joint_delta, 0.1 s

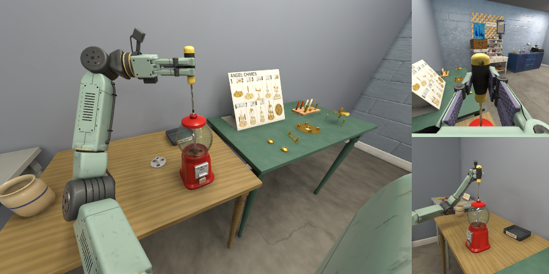R joints -17 86 31 77 39 83 36, 640 -258 475, -49 -87 -2, -87 49 -2, 30. Torso joints 618. Base. Camera 230 -49 522, 70 -46 -55, -55 -83 0

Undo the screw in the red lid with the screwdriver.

R443486516597555408440488
